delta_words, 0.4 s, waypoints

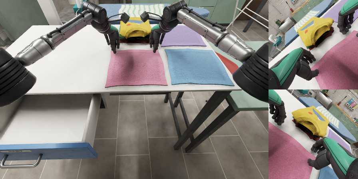R 99 360 585, -6 100 -5, -14 4 99, 32, tips 15 23 124, 21 70 125, 4 71 125, -13 71 122, -28 73 110. L -94 361 579, 7 100 -4, -14 -3 -99, 31, tips 15 -24 124, 21 -70 126, 4 -70 125, -13 -70 122, -27 -72 109. Base. Head 0 42. Camera 1283, 0 76 65, 100 0 0

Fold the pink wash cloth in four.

R down 9 near 1 close 1t500499500i500500500m500500500r500500500l500500500 L right 2 down 8 near 1 open 1t500500500r500499500l500500500
